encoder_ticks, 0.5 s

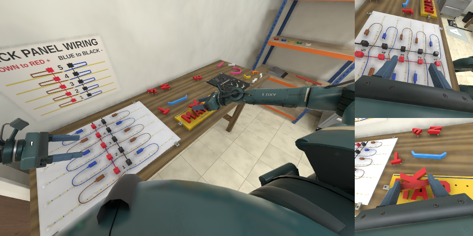R joints 85 74 -110 99 -53 14 -48, 543 -311 93, 65 51 -56, 61 -79 0, 66. L joints 34 70 -42 104 -62 56 -63, 451 240 120, 22 -77 -60, -96 -28 0, 77. Torso joints 426. Base. Head -20 46. Camera 105 -28 505, 65 -24 -72, -35 -94 0
3019,2885,792,3172,1441,2208,1507,66,2433,2845,1574,3229,1342,2685,1334,77,426,0,0,2048,1816,2568

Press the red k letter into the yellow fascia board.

3316,2820,397,3223,1395,1989,1707,56,2432,2845,1574,3229,1342,2685,1334,77,426,0,0,2048,1816,2568
